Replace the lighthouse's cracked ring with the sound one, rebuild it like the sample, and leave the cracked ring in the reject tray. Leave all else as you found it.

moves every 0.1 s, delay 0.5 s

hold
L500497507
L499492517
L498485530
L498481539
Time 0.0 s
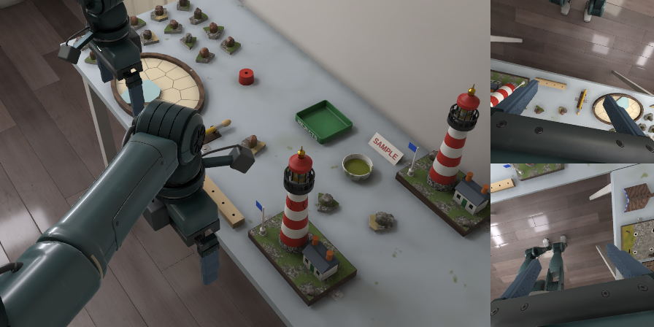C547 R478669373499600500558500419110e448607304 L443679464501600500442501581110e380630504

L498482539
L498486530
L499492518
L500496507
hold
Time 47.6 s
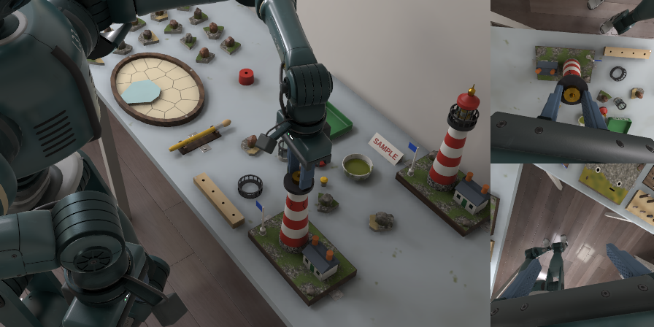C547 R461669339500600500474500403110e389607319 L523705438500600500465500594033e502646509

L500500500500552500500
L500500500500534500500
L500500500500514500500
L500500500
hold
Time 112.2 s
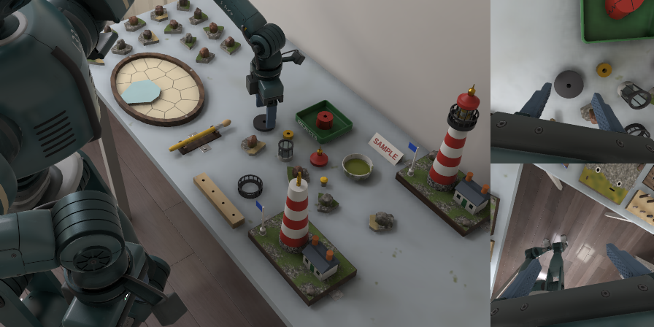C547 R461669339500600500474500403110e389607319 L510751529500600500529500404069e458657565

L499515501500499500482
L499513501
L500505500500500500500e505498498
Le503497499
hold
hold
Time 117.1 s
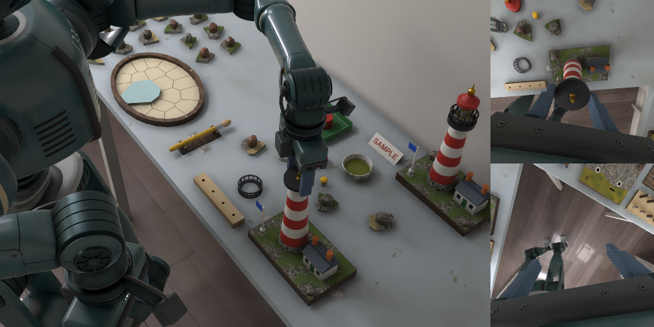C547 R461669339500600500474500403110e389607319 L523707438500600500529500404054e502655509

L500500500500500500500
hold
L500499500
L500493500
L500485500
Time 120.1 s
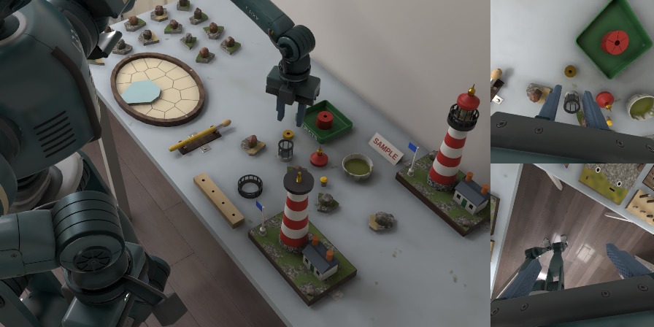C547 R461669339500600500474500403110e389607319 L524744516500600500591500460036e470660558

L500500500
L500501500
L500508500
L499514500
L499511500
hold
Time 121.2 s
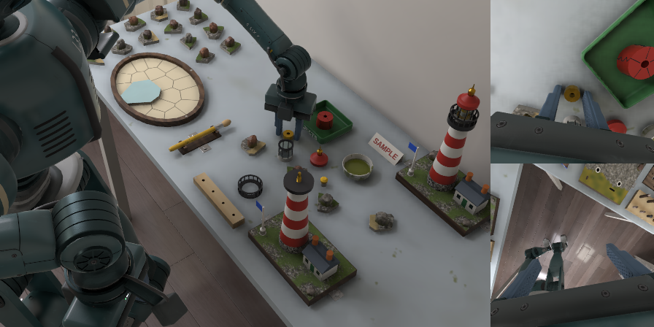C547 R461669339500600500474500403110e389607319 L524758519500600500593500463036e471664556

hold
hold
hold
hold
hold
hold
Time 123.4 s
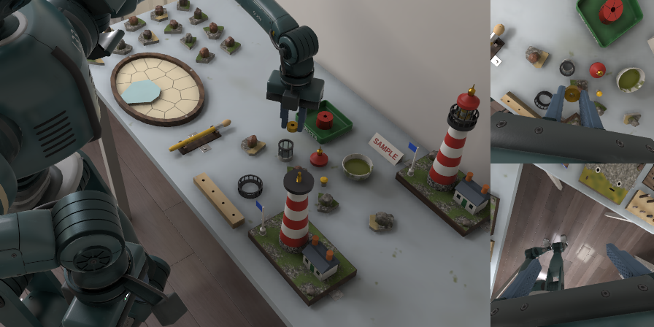C547 R461669339500600500474500403110e389607319 L524728495500600500595500469025e476660552

L500466452500496500500
L500468453500496500500
L500470452500497500500
L499476451500497500500
L499486454500497500500
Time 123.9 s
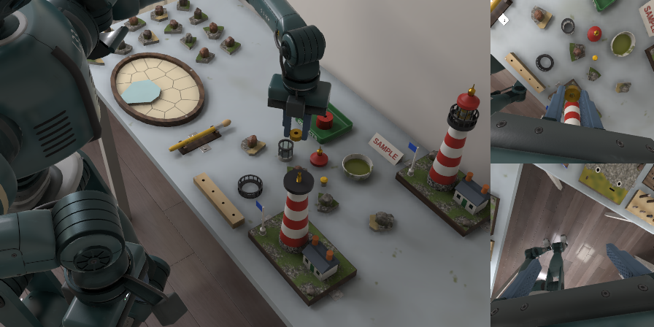C547 R461669340500600500474500403110e389607319 L524710470500600500597500475025e489656538

L499501467500497500500
L500512483
L500512494
hold
hold
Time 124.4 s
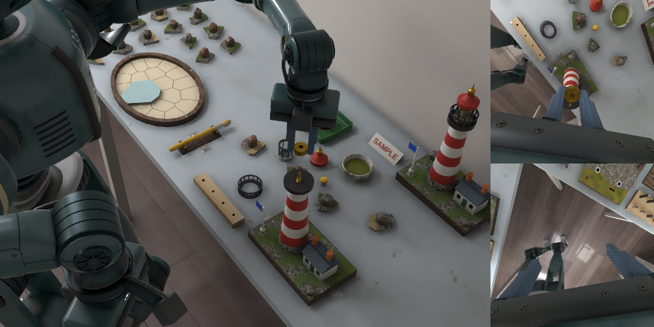C547 R461669339500600500474500403110e389607319 L523695445500600500598500482025e500650517

L500500500
Le500497501
L499502500
L498504500
L498510500
L500515501
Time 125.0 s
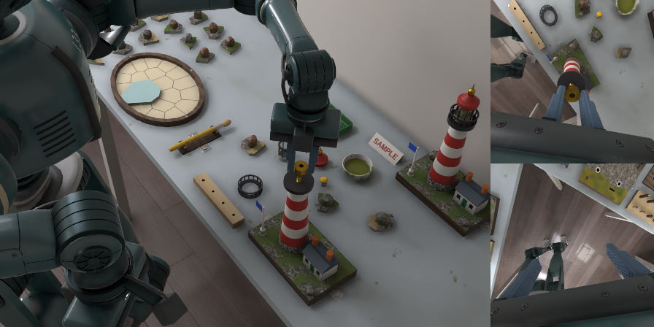C547 R461669339500600500474500403110e389607319 L523698438500600500599500484025e502651508

L500514501
L500508500499504500500
L500503500500522500500
L500501500500542500500
L500501500500553500500
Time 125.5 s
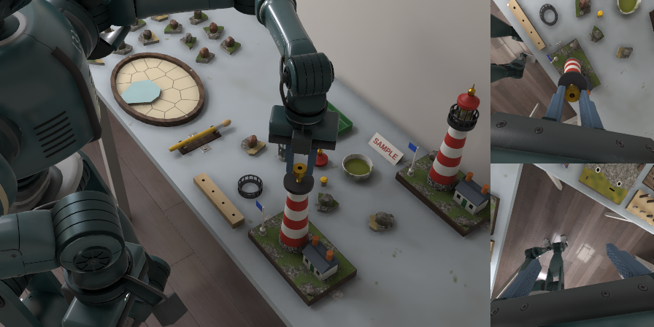C547 R461669339500600500474500403110e389607319 L523701438500600500599500484025e502651509

L500501500500555500500
L500501500500556501500
L500501500500555501500
L500501500500556500500
L500501501500556500500
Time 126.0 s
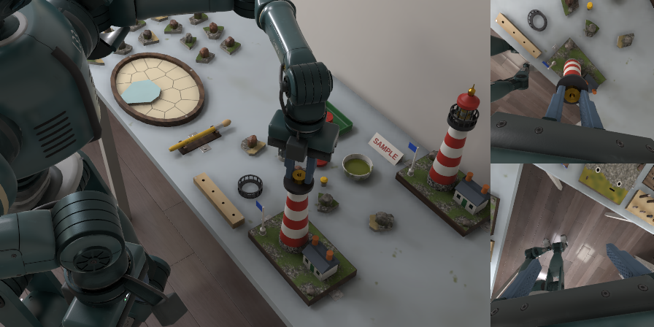C547 R461669339500600500474500403110e389607319 L523704438500600500589500455025e502653509

L499501501500556501500
L499501501500555501500
L500501501500555501500e500495501
L500501501500555500500
L500501501500556500500
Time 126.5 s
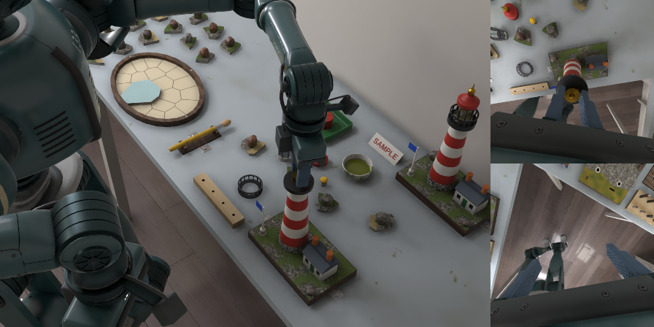C547 R461669339500600500474500403110e389607319 L523704438500600500510500401025e502653509

L500501501500556501500
L500501501500556501500
L500501501500555501500
L500501501500555501500
L500501501500555501500
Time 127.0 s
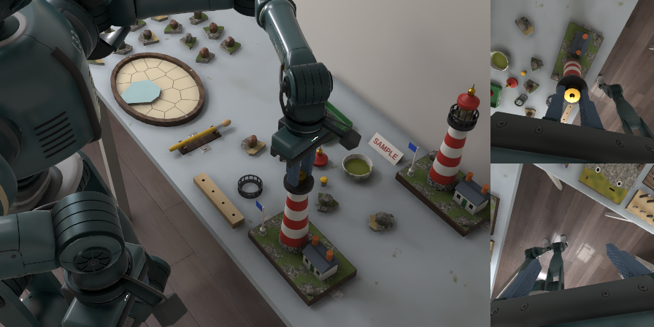C547 R461669339500600500474500403110e389607319 L523704438500600500422500438025e502652509

L500501501500555501500
L500501501500556501500
L500501501500556501500
L500501501500556500500
L500501501500556500500
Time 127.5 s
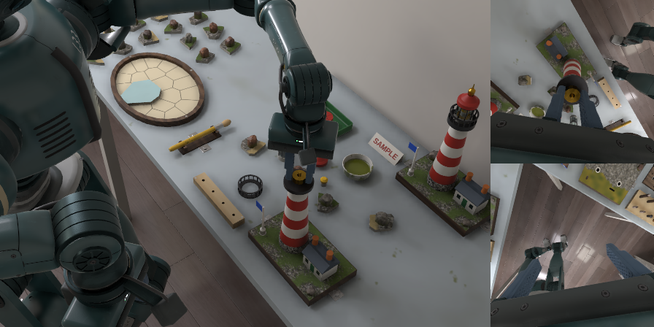C547 R461669339500600500474500403110e389607319 L523705437500600500405500533025e502652509

L500501501500555500500
L500501501500556500500
L500501501500556500500e500497500
L500501501500556500500
L500501500500549500500
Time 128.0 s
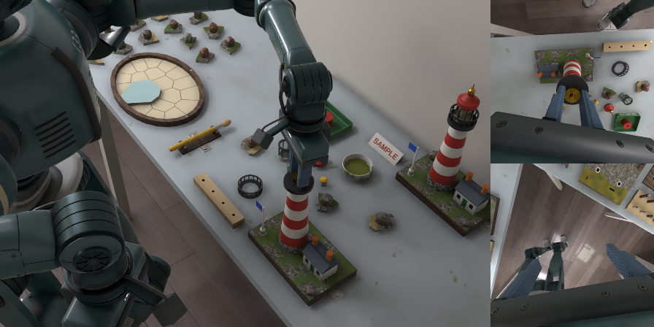C547 R461669339500600500474500403110e389607319 L523705438500600499477501597025e502652509

L500501500500510500500
L500501500501470500510
L500501500501448500509
L500501500500443500500
L500499500500443500500
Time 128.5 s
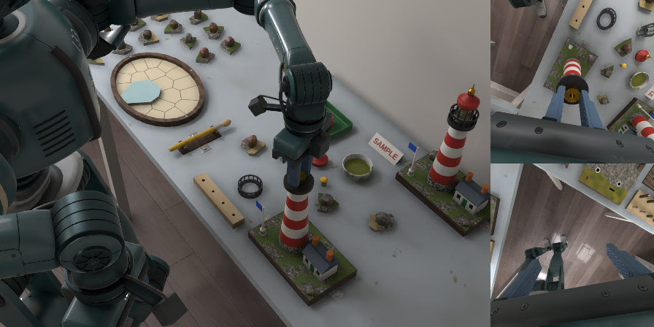C547 R461668339500600500474500403110e389606319 L523705438500600499569500572025e502652509

L500499500500443500500
L500500499500443500500e500496501
L500500500500443499500
L500499500500443499500
L500500500500444500500
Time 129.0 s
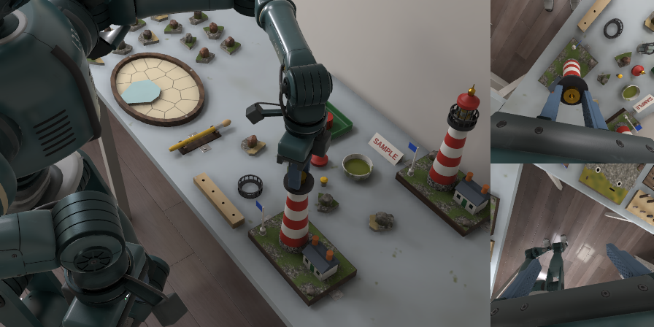C547 R461669339500600500474500403110e389606319 L523705438500600500534500594034e502652509

L500500500500443500500
L500500500500443500500
L500500500500444500500
L500500500500443500500
L500500500501443500500
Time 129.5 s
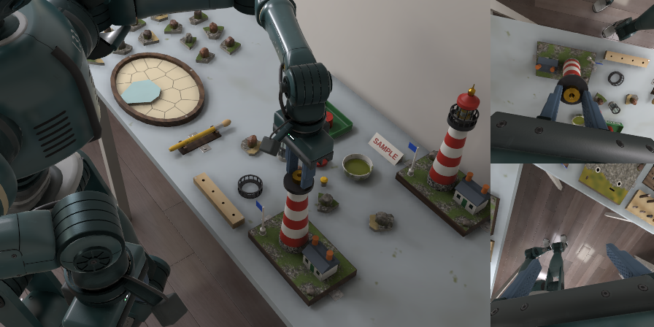C547 R461669339500600500474500403110e389607319 L523705438500600500438500578034e502651509

L500500500501444500500
L500500500500444500500
L500500500500444499500
L500500500500444499500
L500500500500443500500
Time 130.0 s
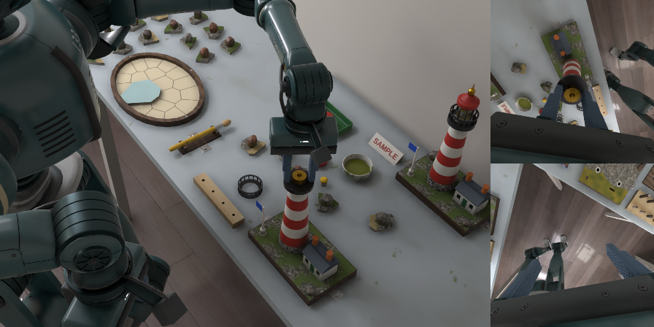C547 R461669339500600500474500403110e389607319 L523705438500600500400500498034e502652509

L500500500500443500500
L500500500501443500500e500498500
L500500500501444500500
L500499500500444500500
L500500500500443500500
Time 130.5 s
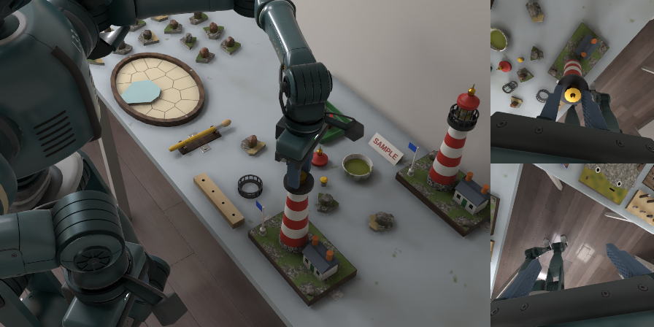C547 R461669339500600500474500403110e389607319 L523705438500600500458500409034e502653509

L500500500500443500500
L500500500501443500500
L500500500501447500500
L500500500500467500500
L500500500500487500500
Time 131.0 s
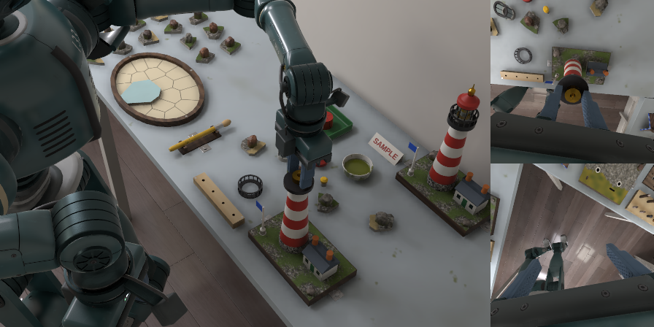C547 R461669339500600500474500403110e389607319 L523705438500600500555500416034e502653509

hold
hold
L500500500500523500481
L500500500500545500500
L500500500499556500500
